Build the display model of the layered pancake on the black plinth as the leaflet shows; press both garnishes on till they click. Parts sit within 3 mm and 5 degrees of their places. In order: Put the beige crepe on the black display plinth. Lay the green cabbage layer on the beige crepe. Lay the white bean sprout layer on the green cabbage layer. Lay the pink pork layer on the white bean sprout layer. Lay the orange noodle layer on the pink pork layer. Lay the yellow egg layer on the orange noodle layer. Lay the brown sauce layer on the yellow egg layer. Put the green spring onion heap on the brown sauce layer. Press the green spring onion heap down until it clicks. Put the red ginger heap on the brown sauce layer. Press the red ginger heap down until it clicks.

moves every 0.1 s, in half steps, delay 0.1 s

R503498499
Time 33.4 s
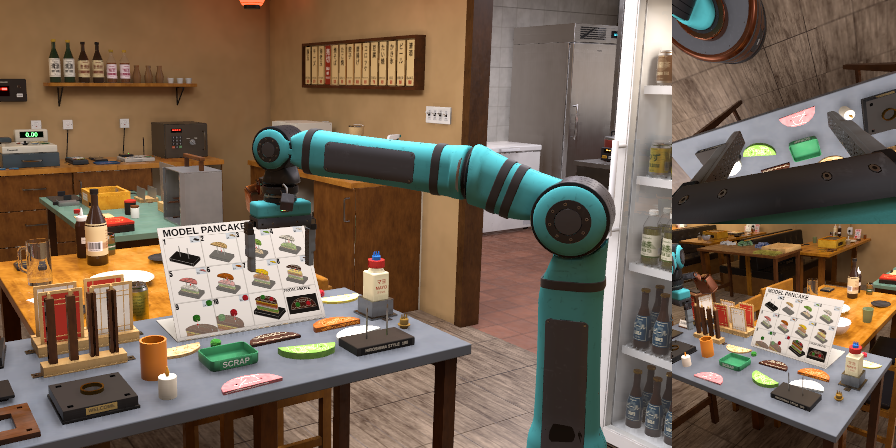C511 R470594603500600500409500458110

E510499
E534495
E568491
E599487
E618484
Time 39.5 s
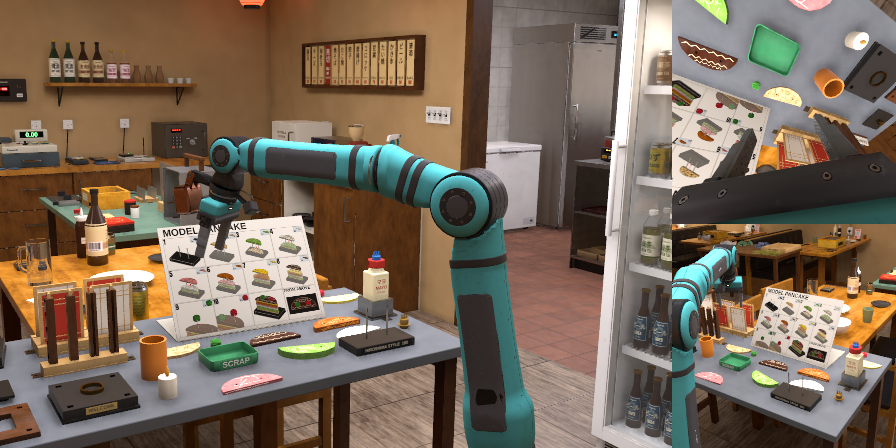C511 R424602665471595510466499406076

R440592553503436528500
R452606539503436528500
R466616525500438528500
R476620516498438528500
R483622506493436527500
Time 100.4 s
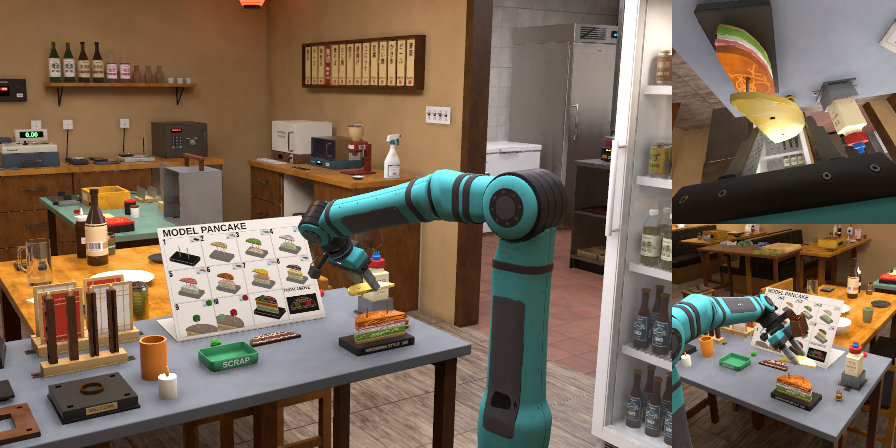C511 R520630693552575540440499580055

R519534459497522500500
R511524479
hold
R503502495
R502498497500500500500
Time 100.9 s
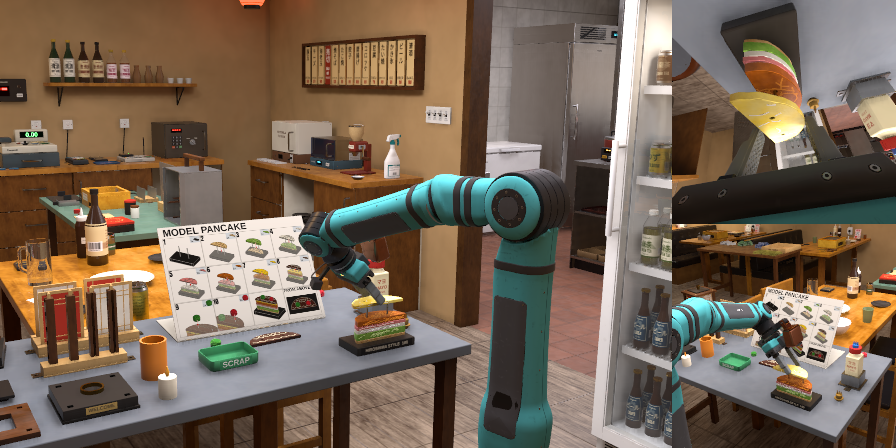C511 R522635687557576532451500587055

hold
R501498498
R503500502
R508502509
R513502514
R514504515
R512504511
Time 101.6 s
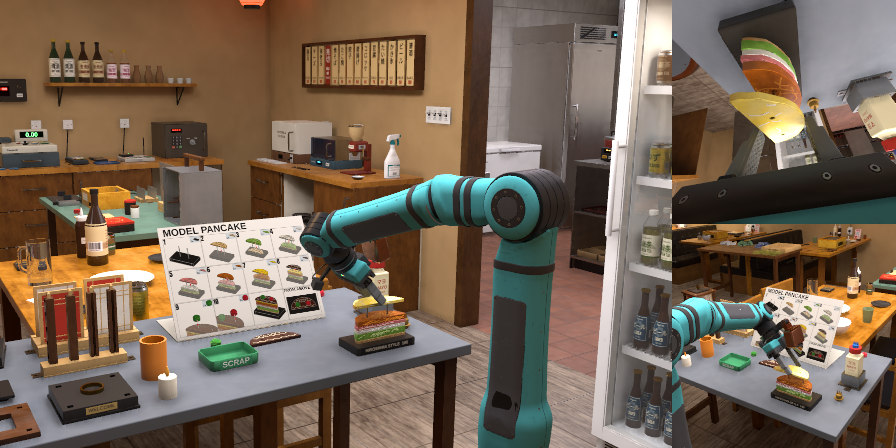C511 R523636688557576532451500587055

R508506507503500499500
R505506503
R502508501
R501512498
R501522498
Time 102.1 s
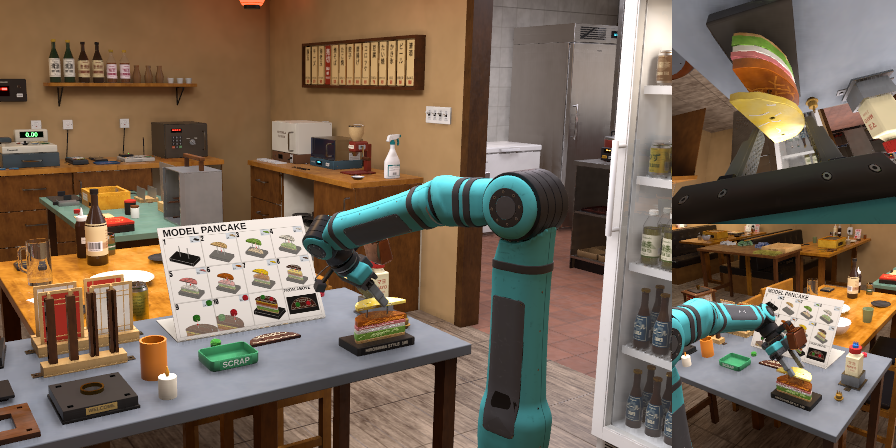C511 R525637690557575533451499587055

R501528498
R501532498
R501526498
hold
R501506498
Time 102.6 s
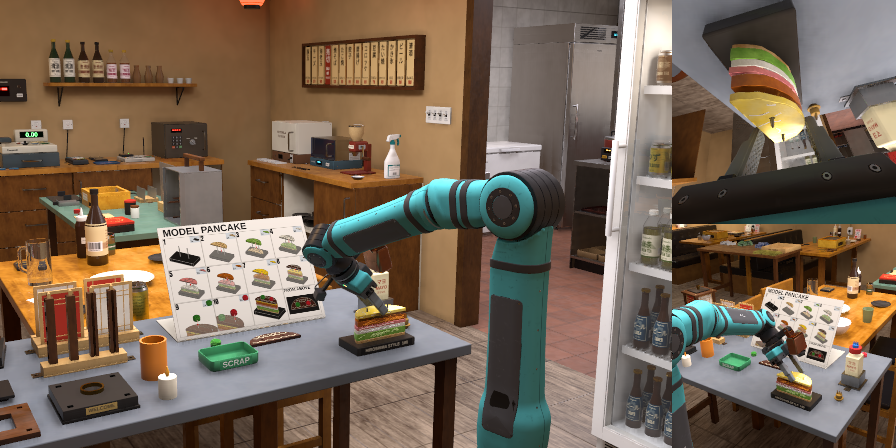C511 R525643690557575533451499587055

hold
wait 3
R503498499
R504498500
hold
hold
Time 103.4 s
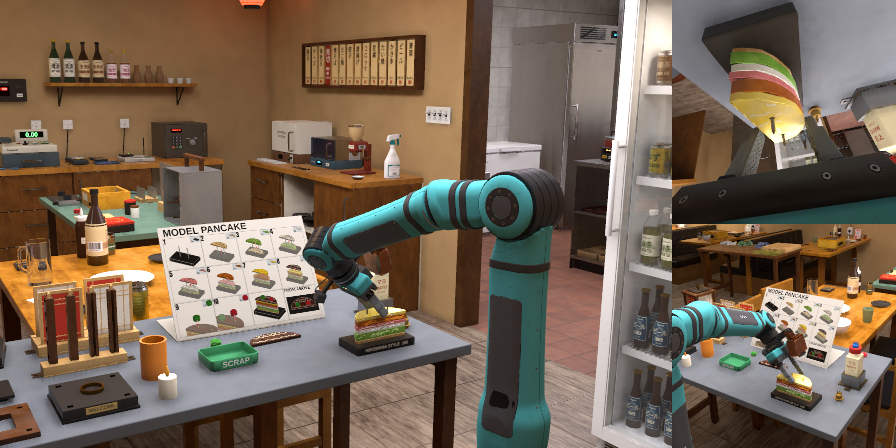C511 R525644690557575533451499587055

hold
R503500499500498500521
hold
hold
R501498498500500500500
R498486496
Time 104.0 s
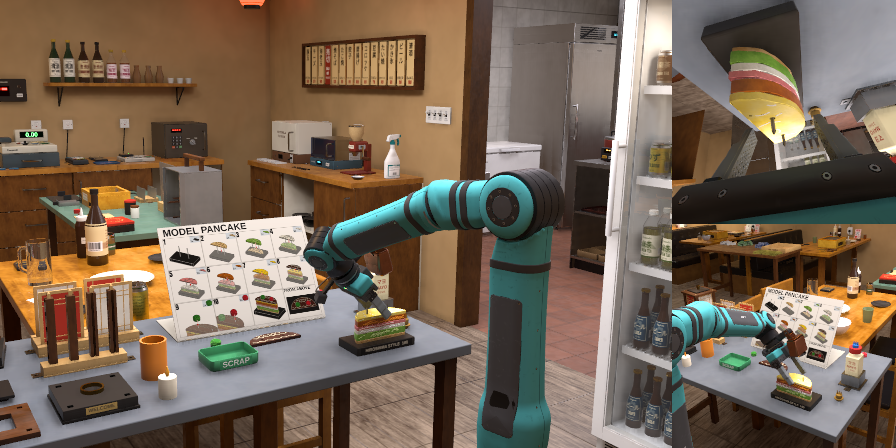C511 R525644690557575533450499587076

R491466495
R476444493
R456428493
R426434497499498502500
R392454503
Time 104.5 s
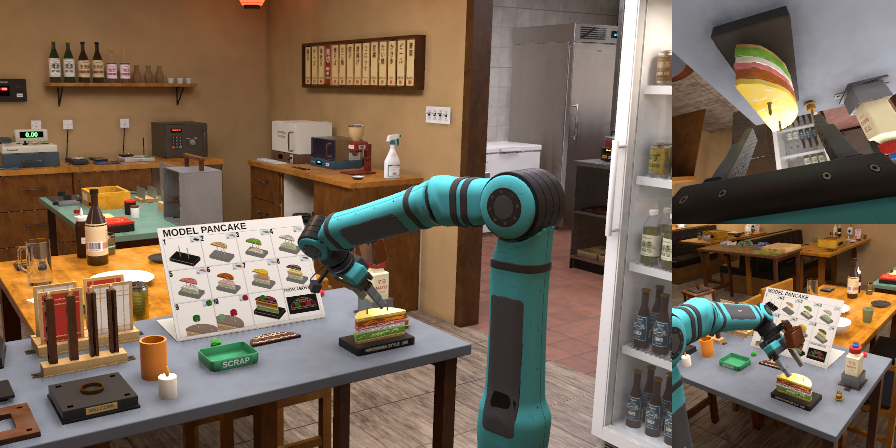C511 R520636689557575533450499587076

R365480510499498502500
R347502513499498502500
R340512513497498501500
R337518513498496503500
R337520512
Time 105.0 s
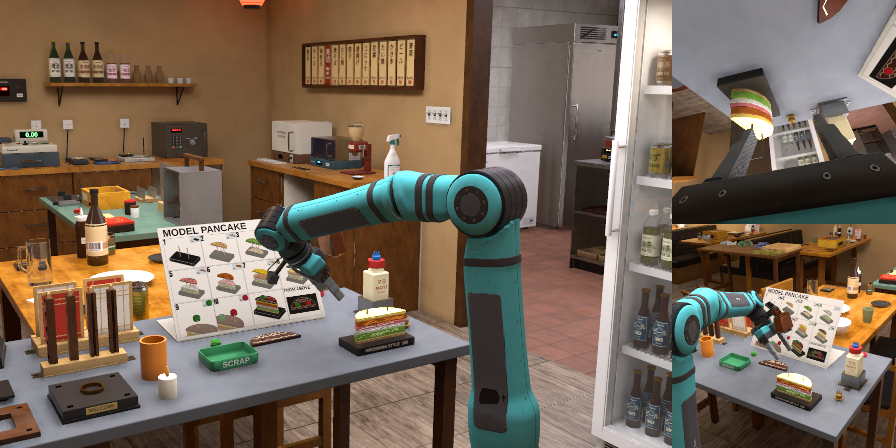C511 R493633691556576533449500586076

R338522513498496503500
R345530513
R359544512
R386560509498498503500
R419574506
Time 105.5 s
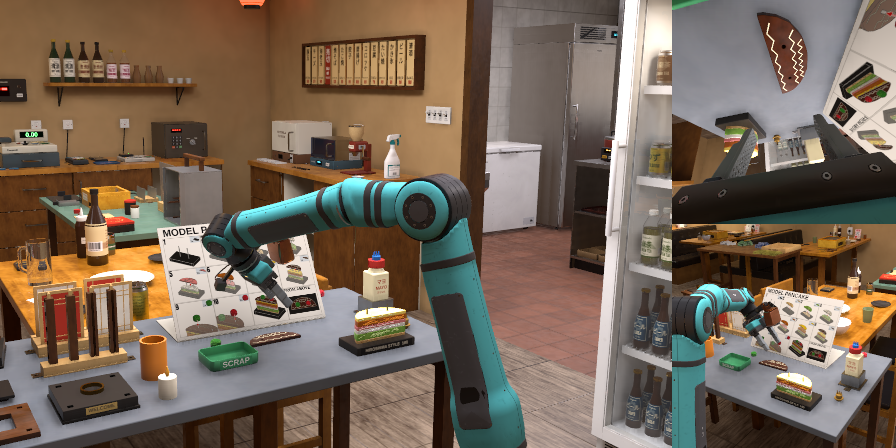C511 R462640694554577533447500585076

R450574504
R476566501499498502500
R490548501
R498528499
hold
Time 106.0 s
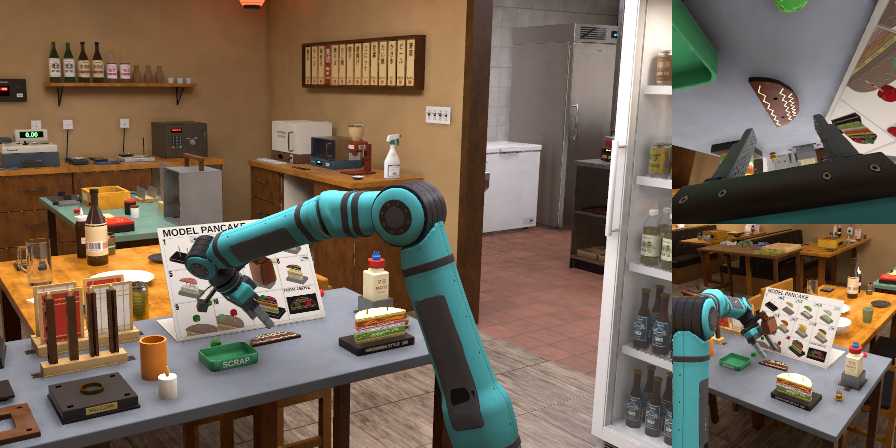C511 R453653694553578533446501584076

hold
hold
hold
R513512506
R523526512
R530538519502502501500
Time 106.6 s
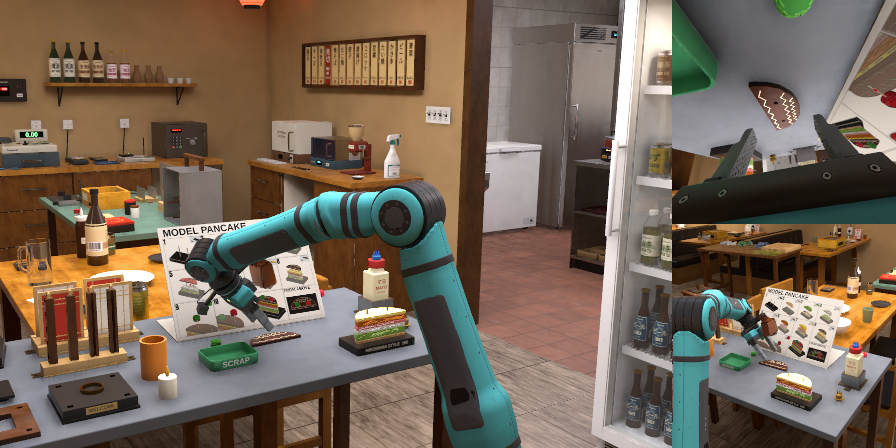C511 R453654694553578533446500584076

R532542520
R529536518
R525530513
hold
hold
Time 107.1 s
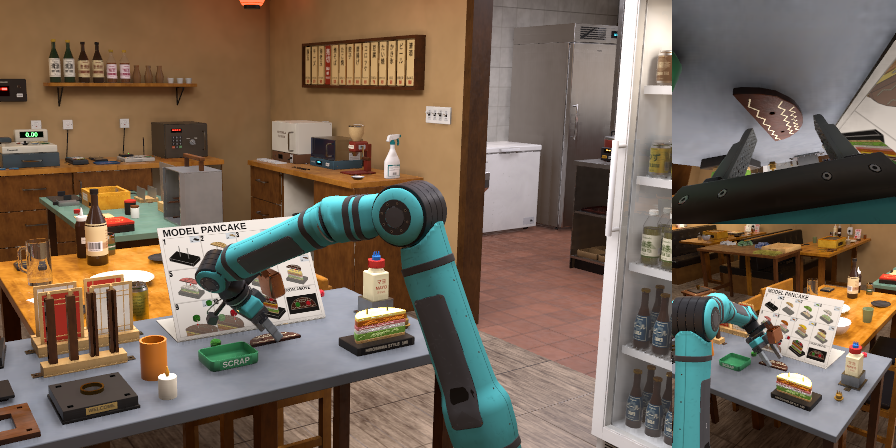C511 R458662698553578533447500585076

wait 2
R503498499
hold
R503498499500500500460
R503498499500500500460
R503498499500500500460
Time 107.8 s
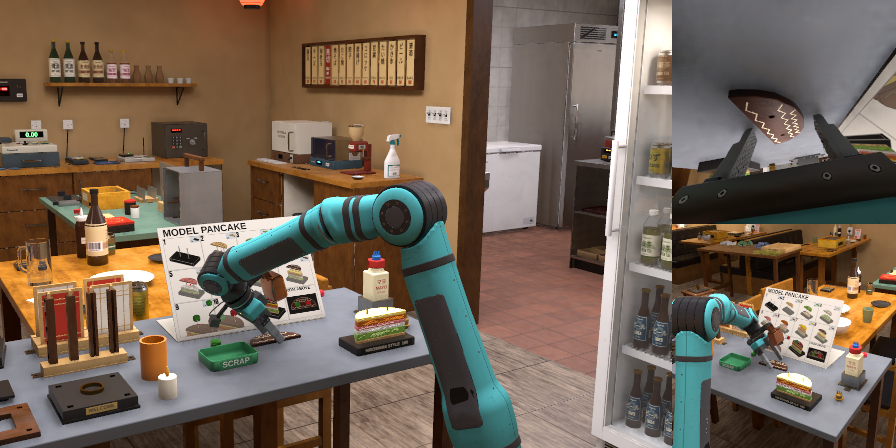C511 R459663699553578533447500585075

R503496499500500500460
R503494499500500500490
R503474499500500500490
R504448498500500500490
R507410497
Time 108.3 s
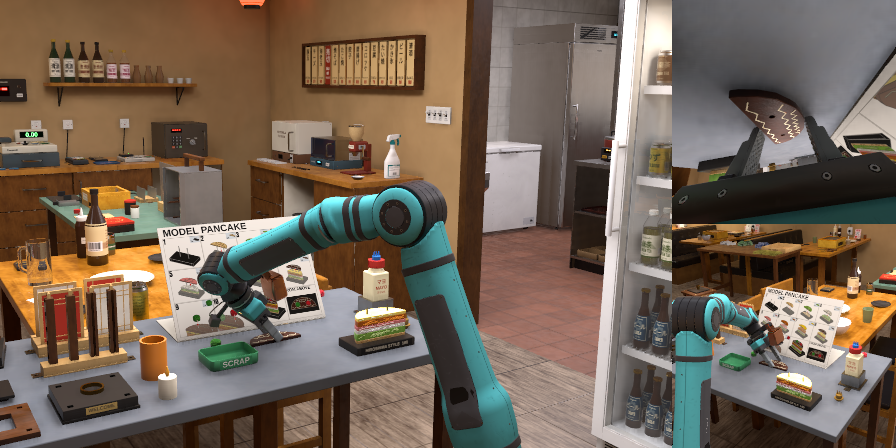C511 R459663699553578533447500585055

R514382497
R532364494500502500500
R556366490
R589386483
R621416476500502500500
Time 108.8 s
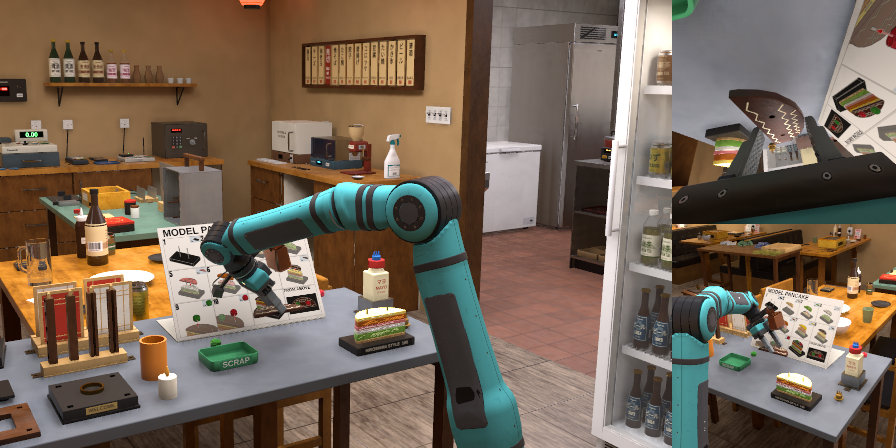C511 R463642698553578533447500585055

R644446472
R658466468500504500500
R665476468
R665480467500504500500
R661484468
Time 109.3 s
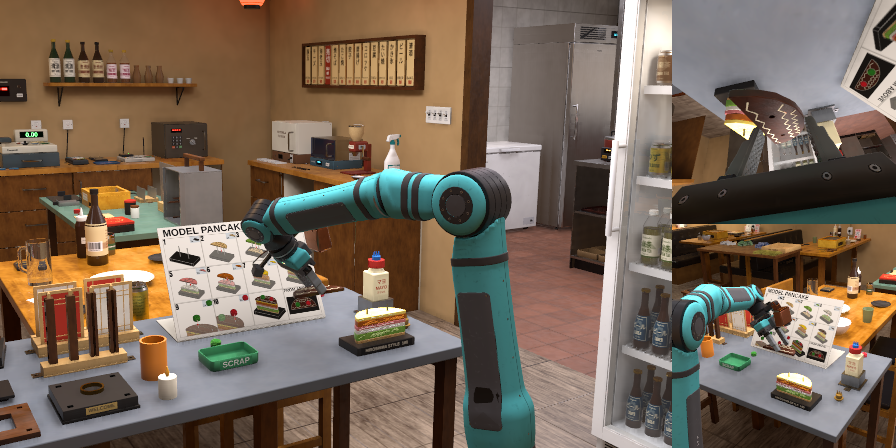C511 R490630693553578532449500586055

R653490470
R632504473501502498500
R607520479
R571534486
R542540492500502500500
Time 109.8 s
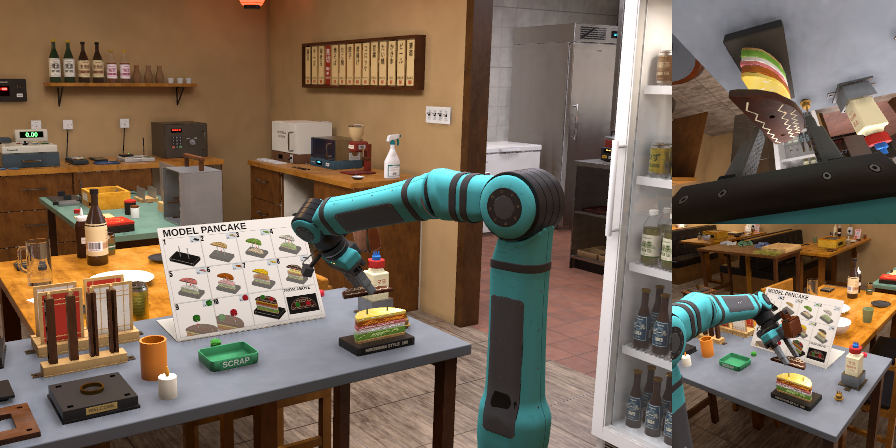C511 R518630688554578531450500586055

R519530495
hold
hold
hold
hold
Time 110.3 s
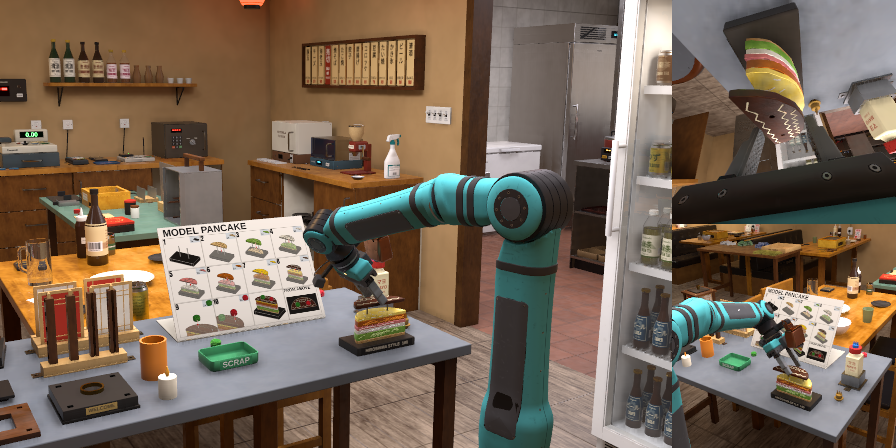C511 R524635687554578531451500587055

R504500505498500499500
R506502513497500498500
R507504516
R505504515
R504504509
R502506504
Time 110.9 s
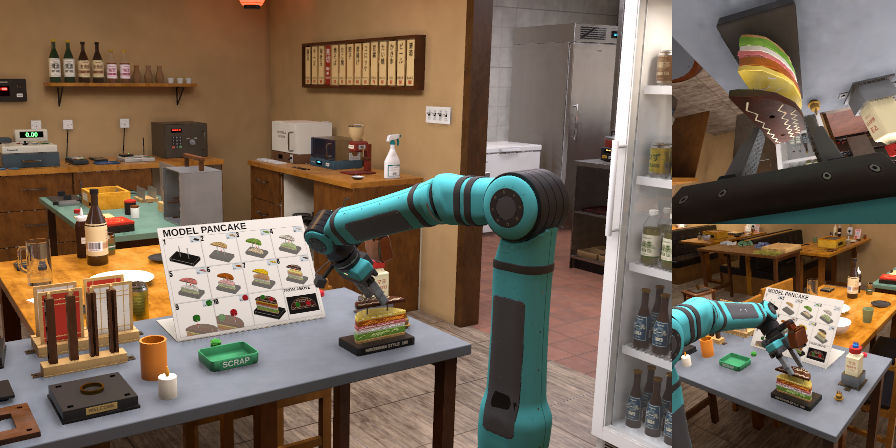C511 R524636689555578530451502587055

R502508501
R503510499
R501514498
R501516498
R501520498
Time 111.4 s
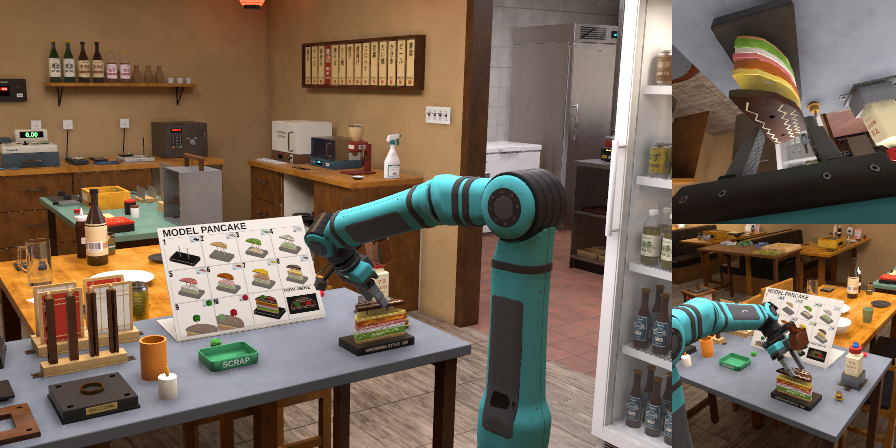C511 R525638690555578530451502587055

R501518498
R501512498
R501506498
hold
hold
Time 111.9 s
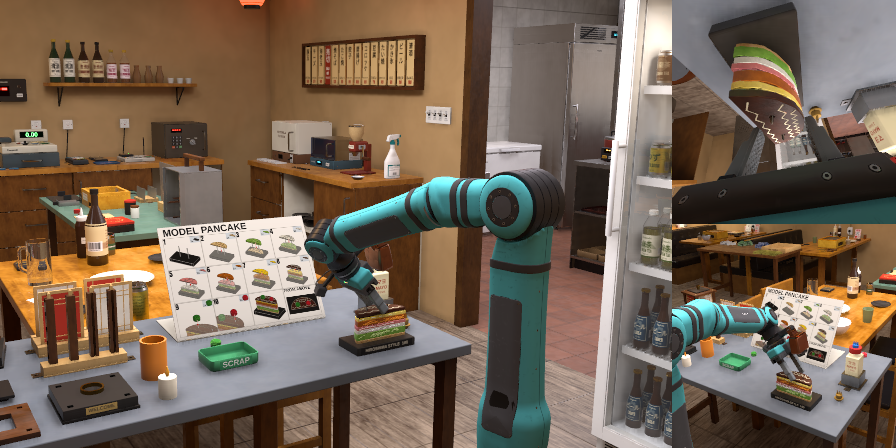C511 R525642690555578530451502587055

R503500499500500500514
hold
hold
R501496498
R499492497
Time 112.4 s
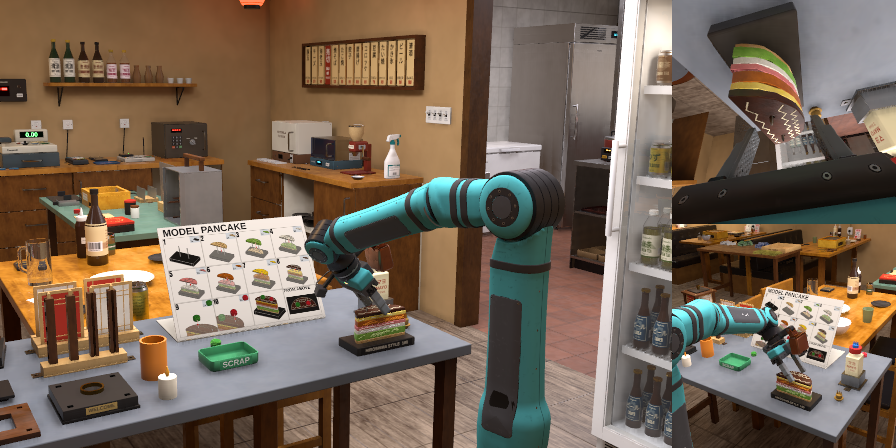C511 R525642690555578530451502587069

R494474494500498500500
R483454493500494500500
R459436491500480500500
R432430490500464500500
R400444490500450500500
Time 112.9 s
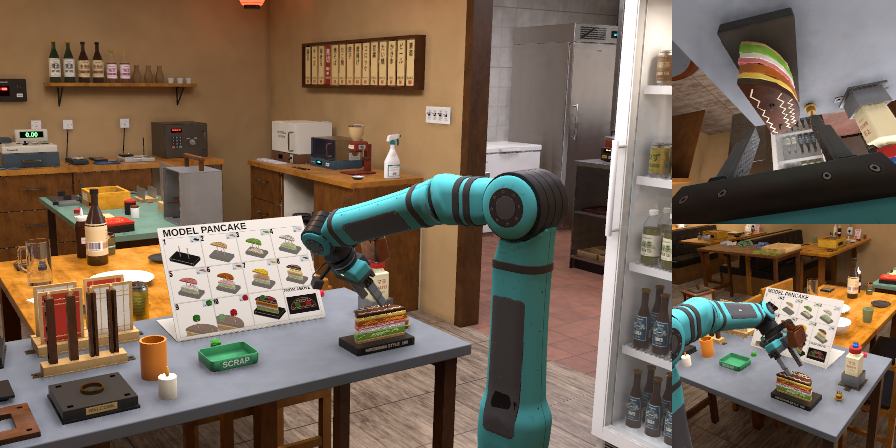C511 R521635689553578533446502584069

R373466490502440501500
R358488492502434501500
R350502490501430501500
R348510491501430501500
R346512489501430502500
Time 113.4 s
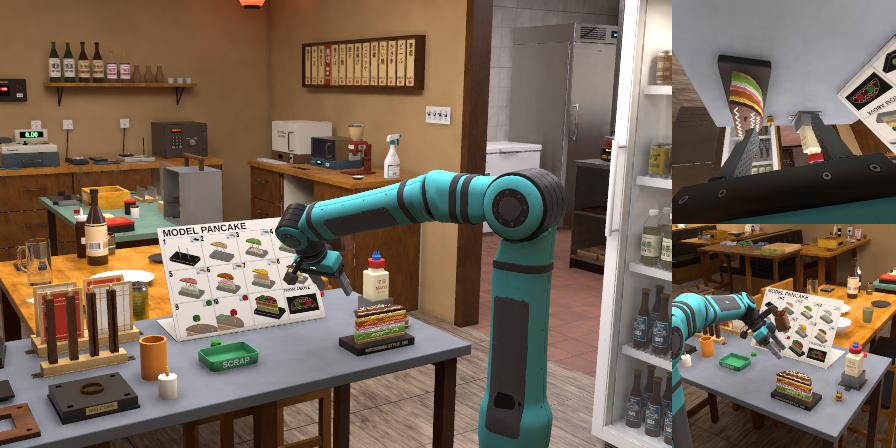C511 R495630687536578552416502555069

R346514487501430502500
R346514486501428502500
R346516485501428502500
R345516484501428504500
R346518483501430504500
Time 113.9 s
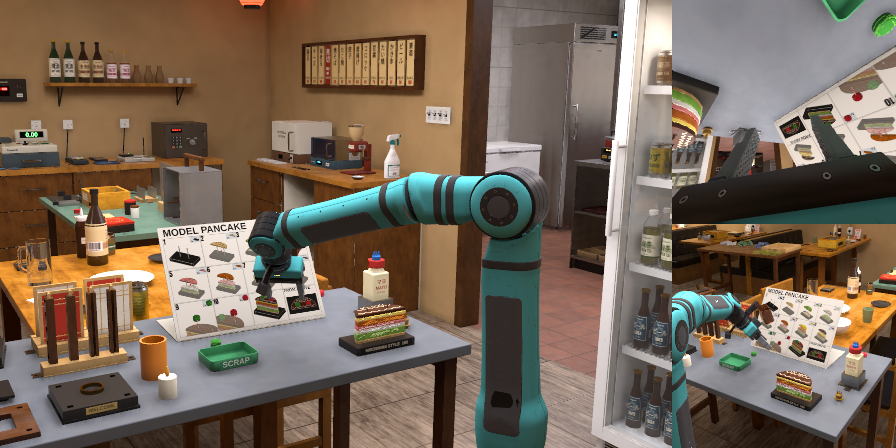C511 R465633685508578563401502510069

R347522482500430504500
R353536484500430502500
R365552484500432502500
R394570488501438504500
R425580490501448504500
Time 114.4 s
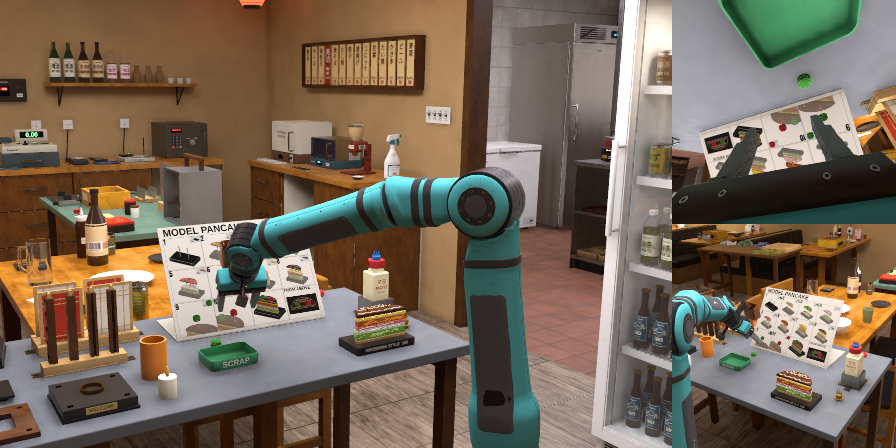C511 R436640682479578559407502464069

R457574493500462504500
R479562493499476502500
R492542498499486502500
hold
hold
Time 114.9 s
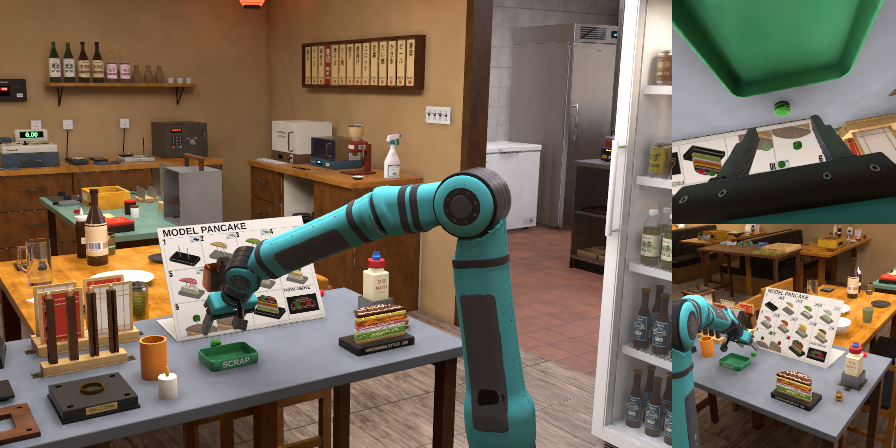C511 R428653681465577553417500445069

hold
hold
R496512509500500500477
R488526521
R483540529
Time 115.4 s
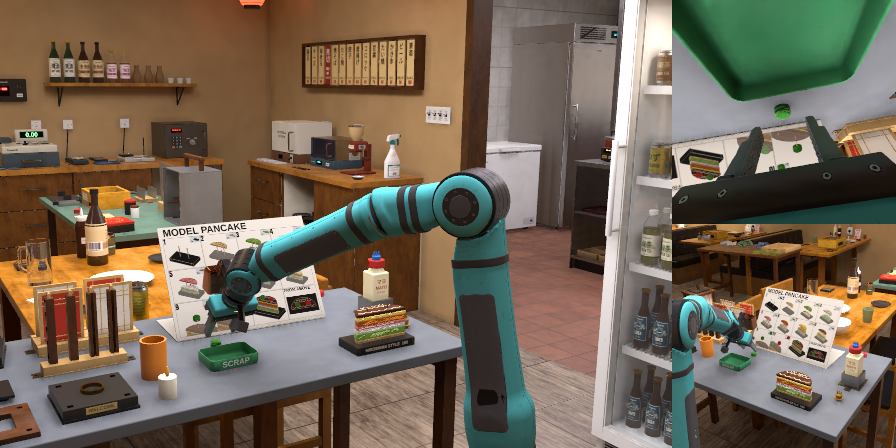C511 R427655681465577553417500444047

R480544533
R484538528
R488528521
R494518513
hold
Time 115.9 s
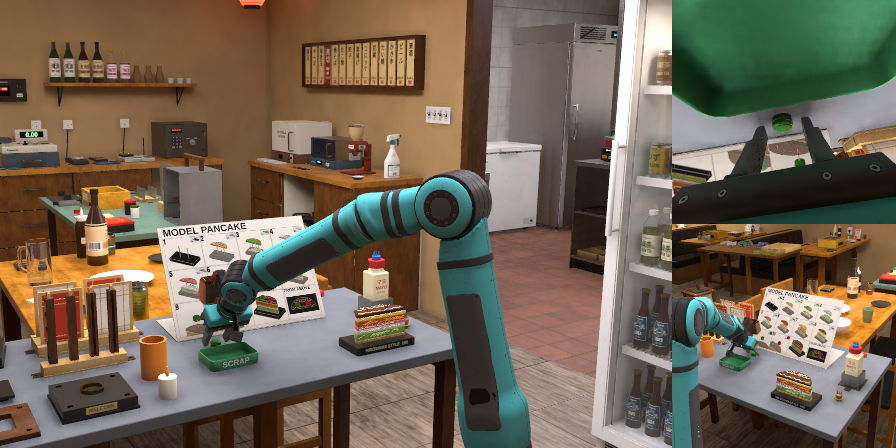C511 R424663687465577553417500444046

hold
hold
hold
R503496499500502500460
R503496499500502500460
R503496499500500500460
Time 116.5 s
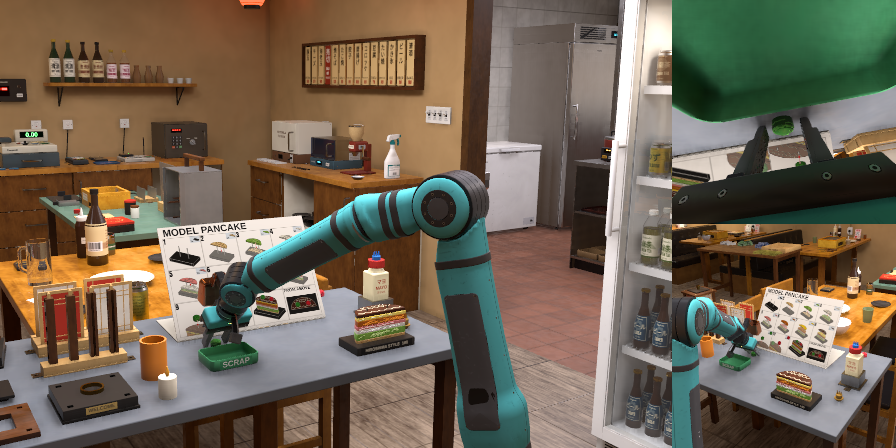C511 R423663687465577553417500445031

R503498499500500500475
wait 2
R503482499
R503458499
R507420500
R517384499502502501500
